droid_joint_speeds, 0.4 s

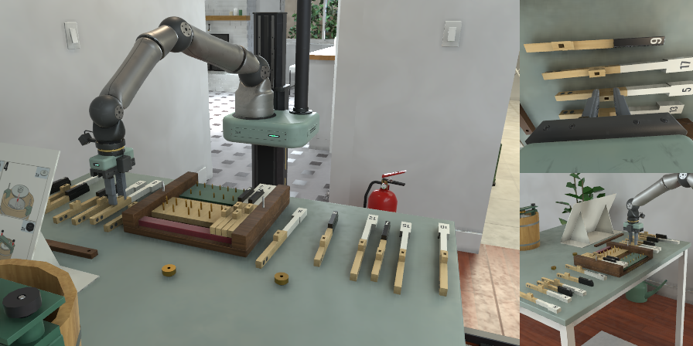R joints 20 64 22 63 -23 58 -87, 703 -106 34, 0 0 -100, -100 0 0, 25. Torso joints 492. Base. Camera 1490 601 464, -87 -35 -34, -37 93 0

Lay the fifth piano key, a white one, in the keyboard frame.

[0.01, -0.09, 0.02, 0.01, 0.02, 0.07, -0.01, 0.88, 0.000, 0.000, 0.000, 0.000]
